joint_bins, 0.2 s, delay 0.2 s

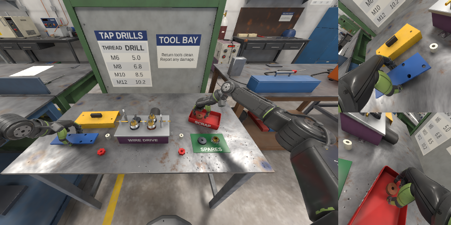R joints 80 34 -77 57 106 -64 -48, 624 -185 863, 1 0 -100, 43 90 1, 30, tips 15 16 124, 14 78 125, 7 44 74, -10 40 65, -22 40 58. L joints 86 91 -92 108 74 -49 24, 449 456 870, 1 -1 -100, -100 -2 -1, 52, tips 15 -13 124, 24 -80 125, 6 -80 126, -10 -43 56, -22 -41 51. Torso joints 340. Base. Head 0 40. Camera 108 2 1319, 76 0 -64, 0 -100 0

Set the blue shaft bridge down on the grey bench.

135 129 124 129 132 125 131 82 128 128 128 128 128 128 128 128 128 128 128 128 128 128 128 128 128 128 128 128 128 128 99 128 128 128 128 128 128 128 128 128 128 128 128 128 128 128 127 128 128 128 128 128
